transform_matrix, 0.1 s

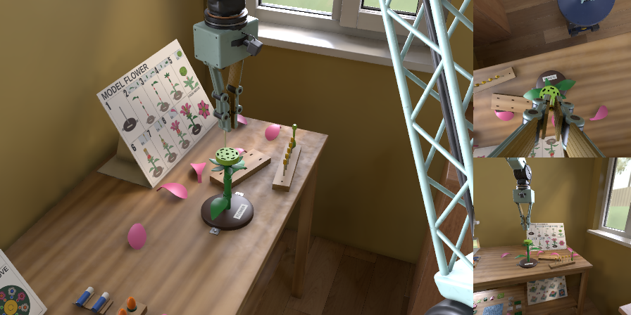R 608 -421 294, -1 -3 -100, 37 93 -3, 8. Base. Camera 181 591 943, 31 -77 -57, -93 -38 1
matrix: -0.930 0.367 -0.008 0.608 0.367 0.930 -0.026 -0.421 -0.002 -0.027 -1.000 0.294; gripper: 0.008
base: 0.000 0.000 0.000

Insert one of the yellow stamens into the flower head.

matrix: -0.933 0.359 -0.002 0.612 0.359 0.933 -0.002 -0.416 0.002 -0.002 -1.000 0.277; gripper: 0.000
